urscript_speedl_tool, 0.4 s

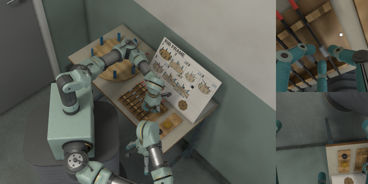R 87 1367 576, 0 100 0, -9 0 100, 142, tips 0 -82 147, 71 41 147, -71 41 147. L 141 1543 929, 0 100 0, 67 0 -74, 26, tips 0 21 147, 19 -11 147, -19 -11 147. Base. Camera 1592, 4 83 56, 100 -4 0

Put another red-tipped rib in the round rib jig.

speedl(in_tool([0.000, 0.000, 0.000, 0.00, 0.00, 0.00]), a=5) # right
rq_move(0) # right
set_thumb([0.000, 0.000, 0.000]) # right
set_index([0.000, 0.000, 0.000]) # right
set_middle([0.000, 0.000, 0.000]) # right
speedl(in_tool([0.000, 0.000, 0.015, 0.00, 0.00, 0.00]), a=5) # left
rq_move(234) # left
set_thumb([0.000, -0.007, -0.002]) # left
set_index([-0.006, 0.004, -0.003]) # left
set_middle([0.006, 0.003, -0.002]) # left
set_base([0.000, 0.000, 0.000])
